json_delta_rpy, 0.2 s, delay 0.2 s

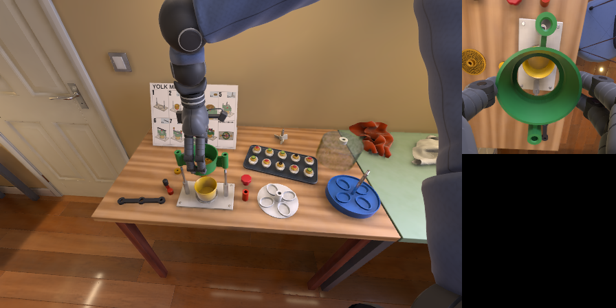R 590 3 212, -2 0 -100, -98 22 2, 94, tips 0 -60 176, 15 56 178, -15 56 178. Base. Camera 139 -17 619, 73 -12 -67, -17 -99 0

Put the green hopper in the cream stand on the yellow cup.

{"arm": {"position": {"x": -0.2, "y": 1.1, "z": -5.0}, "rotation": {"roll": 0.1, "pitch": 0.5, "yaw": 0.4}, "grip": 0.52}}
